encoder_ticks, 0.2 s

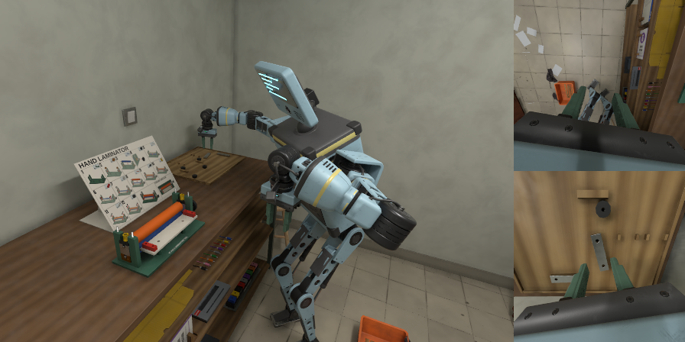R joints 102 91 -78 57 -90 89 -91, 328 -779 76, 0 -1 -100, 85 -53 0, 40. L joints 127 71 -75 123 107 -109 -94, 380 338 221, 0 0 -100, 51 -86 0, 48. Torso joints 416. Base. Camera 742 987 719, -37 -84 -41, -92 38 5
3210,3080,1166,2702,1030,3060,1012,40,3490,2859,1192,3448,3270,811,975,48,416,0,0,2048

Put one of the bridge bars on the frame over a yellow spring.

3198,3074,1158,2696,1040,3043,1011,34,3490,2858,1192,3448,3270,811,976,48,416,0,0,2048
